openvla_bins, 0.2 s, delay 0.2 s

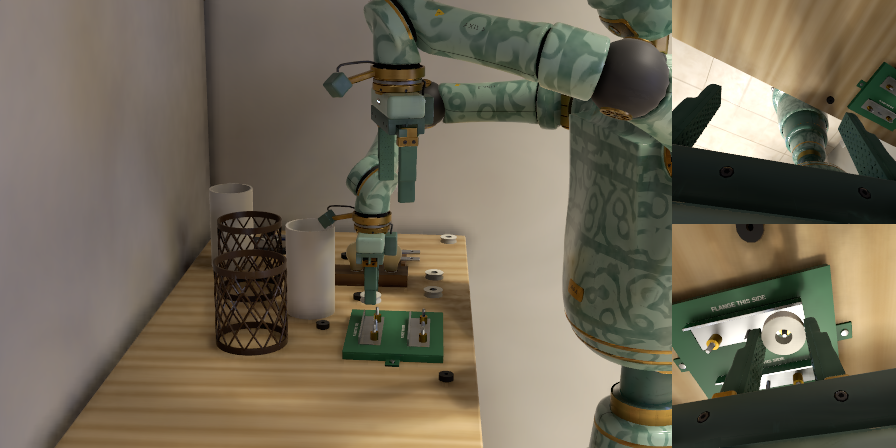R 64 125 1819, 0 96 28, 11 -28 95, 37. L 79 -55 1322, 0 96 28, -16 -27 95, 110. Base. Camera 1593, 0 -96 -28

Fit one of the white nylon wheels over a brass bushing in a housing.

128 128 128 128 126 127 67 128 128 128 128 128 128 255 128 128 128
